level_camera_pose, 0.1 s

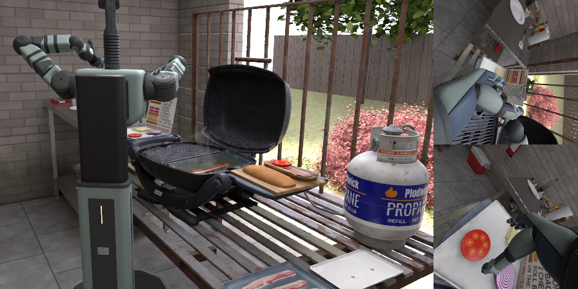R -448 418 2270, -2 100 1, -66 -2 75, 81, tips 13 -16 100, 17 93 103, 3 95 102, -11 96 98. L -533 114 2156, 76 -1 65, 41 -77 -50, 39, tips 12 -4 104, 13 -74 105, 6 -37 62, -8 -34 55. Base. Camera 772, 1 24 97, 100 -2 0
R388605818498600501434498575081t500500500i500500500m500500500r500500500 L367528789576499565541423450039t500500500i500500500m500500500r500500500 B500500500

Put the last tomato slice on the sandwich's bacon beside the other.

R388607817499600501437498578081t500502501i500498500m500499500r500498502 L367529789576499565541423450039m500500499
